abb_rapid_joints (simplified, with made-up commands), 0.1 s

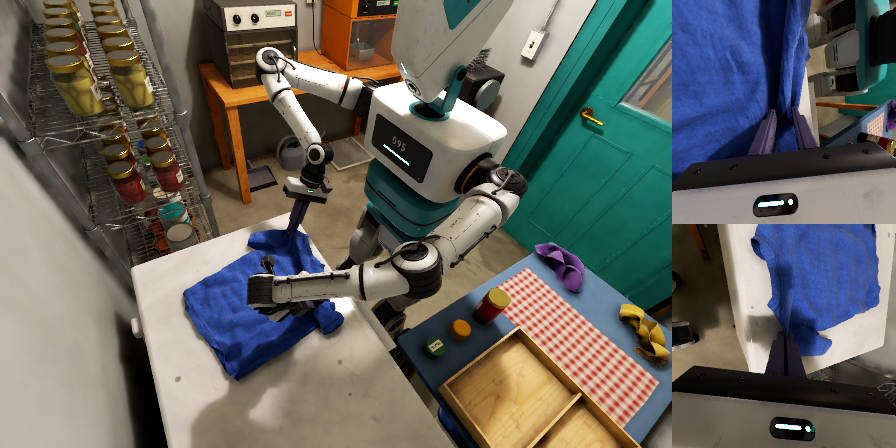R joints 108 40 -129 139 -133 62 -143, 387 -133 897, 44 13 -89, 88 -27 40, 3. L joints 88 12 -113 52 127 -97 -58, 445 114 879, -57 -7 -82, -82 6 57, 29. Torso joints 382. Base. Camera 693 451 1646, -43 -52 -73, -82 56 9
T_ROB_R: MoveAbsJ [107.8,40.1,-128.9,139.5,-133.1,61.8,-143.2], v10, fine, tool0;
T_ROB_R: g_MoveTo 2.6;
T_ROB_L: MoveAbsJ [87.6,12.3,-112.8,51.5,127.1,-96.8,-57.7], v10, fine, tool0;
T_ROB_L: g_MoveTo 28.5;
Set_torso [382.4];
Set_base [0.0,0.0,0.0];

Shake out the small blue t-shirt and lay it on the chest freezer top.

T_ROB_R: MoveAbsJ [107.9,40.1,-128.8,139.4,-133.0,61.7,-143.3], v10, fine, tool0;
T_ROB_R: g_MoveTo 2.8;
T_ROB_L: MoveAbsJ [87.5,12.4,-112.9,51.6,126.9,-96.5,-57.7], v20, fine, tool0;
T_ROB_L: g_MoveTo 29.5;
Set_base [0.1,0.0,0.0];
